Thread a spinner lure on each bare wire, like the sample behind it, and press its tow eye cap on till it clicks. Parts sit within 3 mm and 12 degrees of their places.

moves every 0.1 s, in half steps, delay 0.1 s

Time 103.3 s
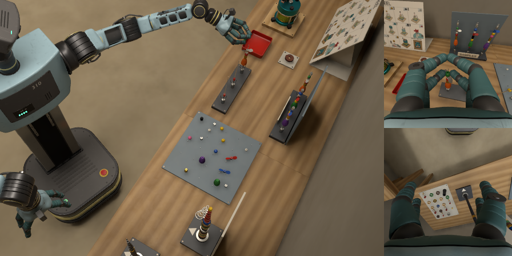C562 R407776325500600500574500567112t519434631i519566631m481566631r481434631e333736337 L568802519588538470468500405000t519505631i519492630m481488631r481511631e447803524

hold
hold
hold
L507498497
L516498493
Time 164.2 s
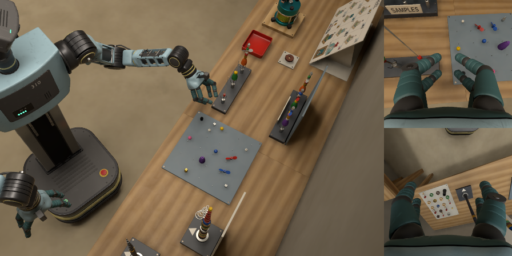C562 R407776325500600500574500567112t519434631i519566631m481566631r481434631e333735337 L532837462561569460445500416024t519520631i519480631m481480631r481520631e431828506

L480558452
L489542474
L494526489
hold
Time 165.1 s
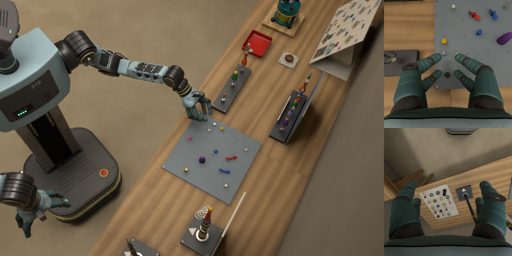C562 R407776325500600500574500567112t519434631i519566631m481566631r481434631e333735337 L528849452560571463447500415024t519520631i519480631m481480631r481520631e428832501

hold
L500498502
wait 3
L498502502
L496506501
L495514503
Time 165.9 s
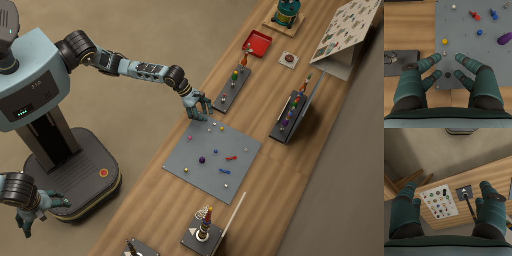C562 R407776325500600500574500567112t519434631i519566631m481566631r481434631e333735337 L529849452560571463447500415024t519520631i519480631m481480631r481520631e428832501

L496520501
L498522502
L498522502
L498518502
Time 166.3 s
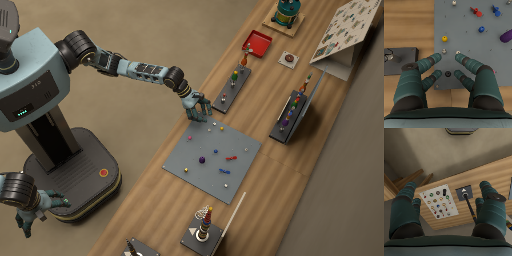C562 R407776325500600500574500567112t519434631i519566631m481566631r481434631e333735337 L528852452560571463447500415024t519520631i519480631m481480631r481520631e426832501

L498514502
L498508500
hold
hold
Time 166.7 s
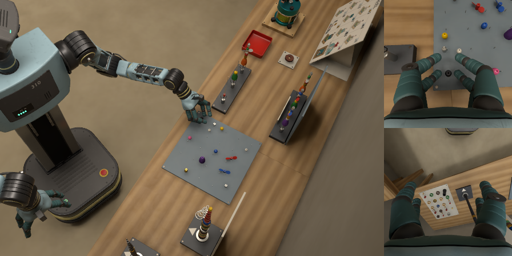C562 R407776325500600500574500567112t519434631i519566631m481566631r481434631e333735337 L528855453560571463447500415024t519520631i519480631m481480631r481520631e426833500

hold
Lt500495500i500505500m500504500r500495500
hold
Lt500495500i500505500m500504500
Lt500495500i500505500m500504500r500495500
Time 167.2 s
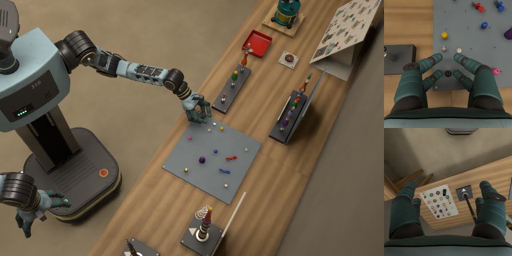C562 R407776325500600500574500567112t519434631i519566631m481566631r481434631e333735337 L528855452560571463447500415017t519517631i519483631m481482631r481517631e426833500

Lt500495500i500505500m500504500r500495500
Lt500495500i500505500m500504500r500495500
Lt500495500i500505500m500504500r500499500
Lt500495500i500505500m500499500r500501500
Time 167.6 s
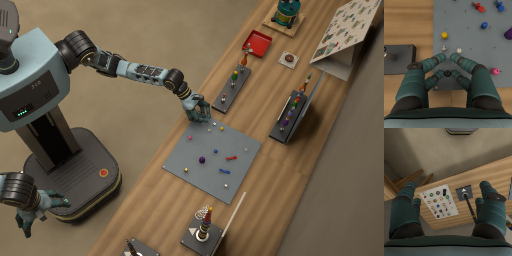C562 R407776325500600500574500567112t519434631i519566631m481566631r481434631e333735337 L528855452560571463447500415006t519511631i519489631m481486631r481513631e426833500

Lt500495500i500505500
Lt500498499i500503499m500504499r500495499
L498496502t500495497i500508496m500511497r500488496
L498488502t500496498i500506497m500508498r500491497
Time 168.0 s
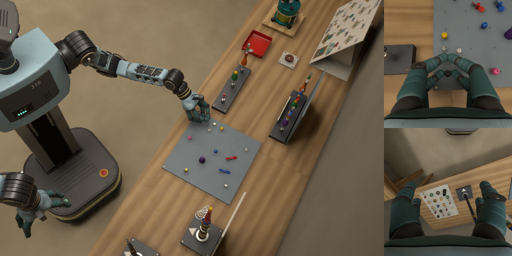C562 R407776325500600500574500567112t519434631i519566631m481566631r481434631e333735337 L528855452560571463447500415000t519506631i519493632m481486631r481514631e426833500

L498478502t500497499i500505498r500493498
L499456506i500504498m500506498
L502434513500502500500e523486516
L507410528e534478525
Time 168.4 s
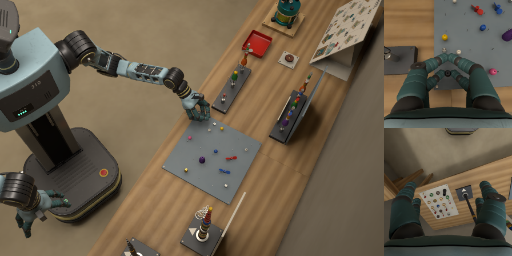C562 R407776325500600500574500567112t519434631i519566631m481566631r481434631e333735337 L528852453560571463447500415000t519506631i519494631m481487631r481513632e426832501

L512394543500504500500
L517388560500506500500
L522388569500508500500
L529392576500508500500t500498499
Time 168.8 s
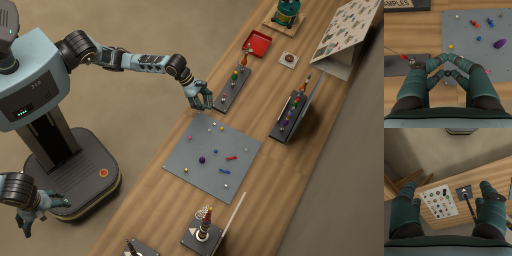C562 R407776325500600500574500567112t519434631i519566631m481566631r481434631e333735337 L530836459559571461445500416000t519506631i519493631m481487631r481512632e432828505

L532396581500506500500i500504498
L537402584500506500500
L541406585500506500500
L551412587500506498500
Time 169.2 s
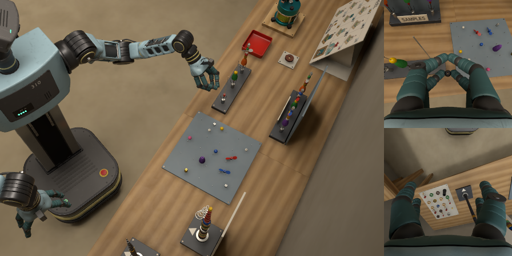C562 R407776325500600500574500567112t519434631i519566631m481566631r481434631e333735337 L536819472557571459442500419000t519506631i519493631m481487631r481512632e441821509

L557418588500506498500
L570430586
L577442581500504498500
L578464565
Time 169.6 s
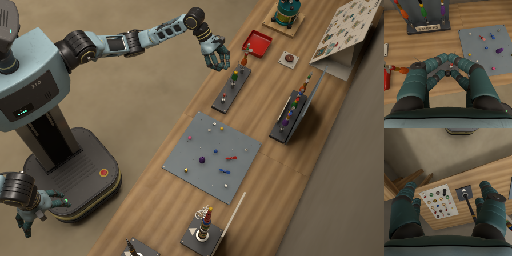C562 R407776325500600500574500567112t519434631i519566631m481566631r481434631e333735337 L546805487555571456438500421000t519506631i519493631m481487631r481512632e452810512

L571482547e543426508
L551496530502500498500
L534500516
L515502509
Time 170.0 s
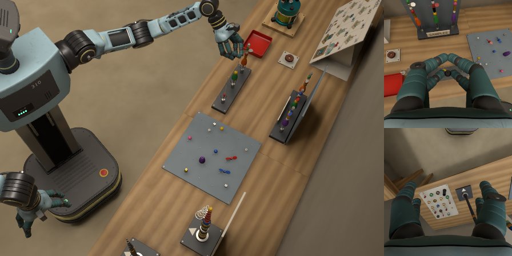C562 R408776325500600500574500567112t519434631i519566631m481566631r481434631e333735336 L558801496555571455437499422000t519506631i519493631m481487631r481512632e460797514

Li500503498
Lt500499499
hold
hold
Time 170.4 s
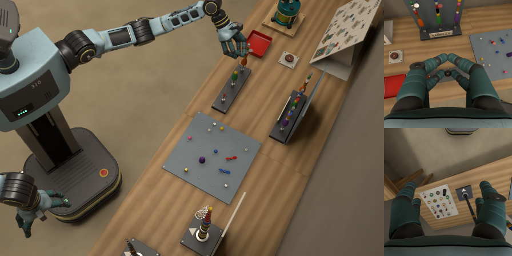C562 R407776325500600500574500567112t519434631i519566631m481566631r481434631e333735336 L560801497555571456437500422000t519506630i519493630m481487631r481512632e461795514

Lt500498499
hold
L496498499
L496498497
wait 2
L496498499
hold
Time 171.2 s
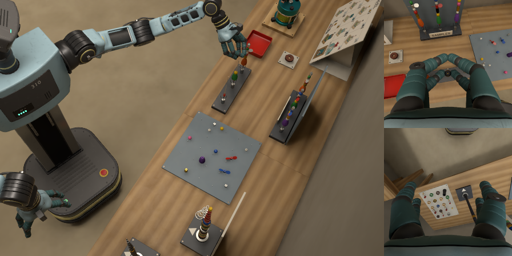C562 R407776325500600500574500567112t519434631i519566631m481566631r481434631e333735336 L560802497555571456437500422000t519506630i519493630m481487631r481512632e461796514

hold
L501498496i500504499
L505498493
L508498489
L510500490
L506502491
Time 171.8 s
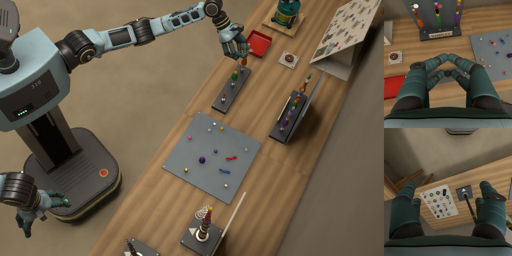C562 R407776325500600500574500567112t519434631i519566631m481566631r481434631e333735336 L561802496555571456437500422000t519506630i519493630m481487631r481512632e462795514

L503502494
L498504498
L498504500
L498504500
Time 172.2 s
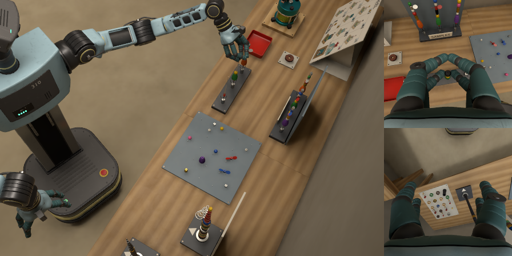C562 R407776325500600500574500567112t519434631i519566631m481566631r481434631e333735336 L563803494555571456437500422000t519506630i519493630m481487631r481512632e462794513

L498506500
L496506499
L496510501
L496512501
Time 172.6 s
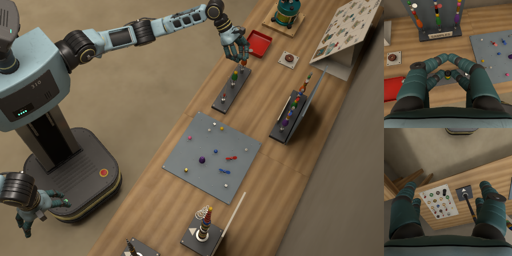C562 R407776325500600500574500567112t519434631i519566631m481566631r481434631e333735336 L563804494555571456437500422000t519506630i519493630m481487631r481512632e462795513

L496518501
L496528499
L496540499
L496554499
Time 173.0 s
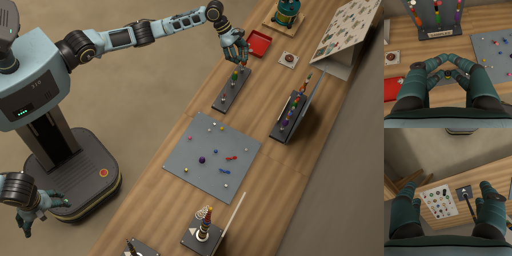C562 R407776325500600500574500567112t519434631i519566631m481566631r481434631e333735336 L563807494555571456437500422000t519506630i519493630m481487631r481512632e461797513

L498560502
L498558502
L498550502
L496538499
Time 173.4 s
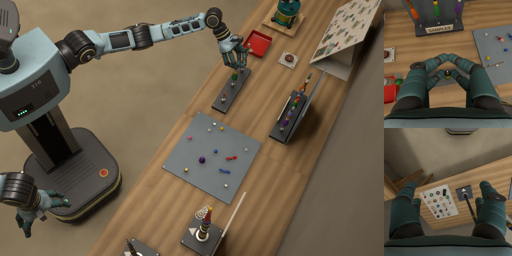C562 R407776325500600500574500567112t519434631i519566631m481566631r481434631e333735336 L563818494555571456437500422000t519506630i519493630m481487631r481512632e459802511

L496524499
L496512499
hold
Li500503498
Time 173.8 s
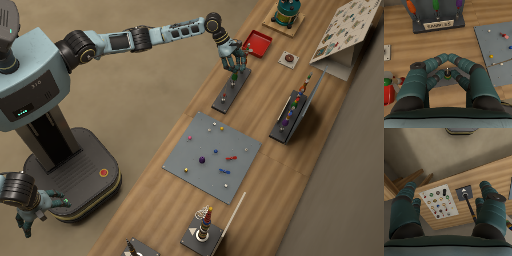C562 R407776325500600500574500567112t519434631i519566631m481566631r481434631e333735336 L563822494555571456437500422000t519506630i519493630m481487631r481512632e459803511

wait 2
Lt500500499i500502499m500505498r500494498
Lt500506500i500496500m500501499r500499498
Lt500512501i500489501m500496500r500505499
Lt500512501i500487501m500494500r500507500
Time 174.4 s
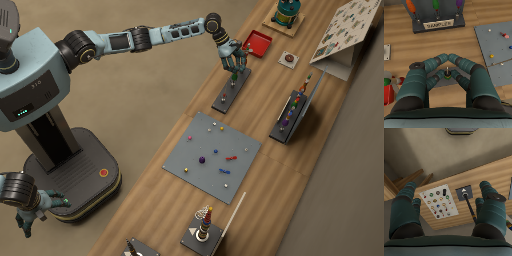C562 R407776325500600500574500567112t519434631i519566631m481566631r481434631e333735336 L563822494555571456437500422002t519510630i519492630m481486631r481513631e459803511

hold
Li500495500
Lm500499500
Lt500499500i500501500
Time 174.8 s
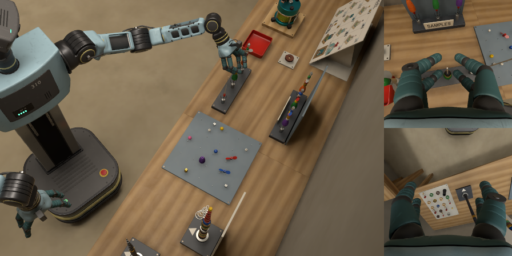C562 R407776325500600500574500567112t519434631i519566631m481566631r481434631e333735336 L563822494555571456437500422024t519520631i519480631m481481631r481519631e459803511

L496490499t500499500i500501500
L496478499
L498456500
L498432502
L498410491
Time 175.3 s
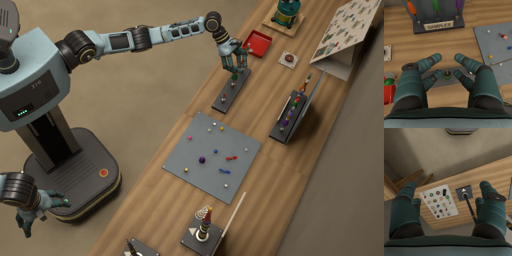C562 R407776325500600500574500567112t519434631i519566631m481566631r481434631e333735336 L563820494555571456437500422022t519519631i519481631m481481631r481519631e459803511

L494396475e519454509
L494410444498494500500
L493442407498482500500
L491480380498472498500
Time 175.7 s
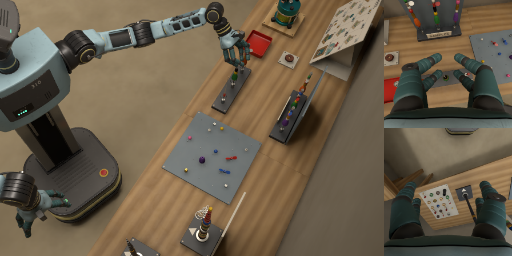C562 R407776325500600500574500567112t519434631i519566631m481566631r481434631e333735337 L563803489556571457439500421022t519519631i519481631m481481631r481519631e462796512

L490508366496468497500
L488524364497466495500
L488536364495466495500
L488544366497466495500
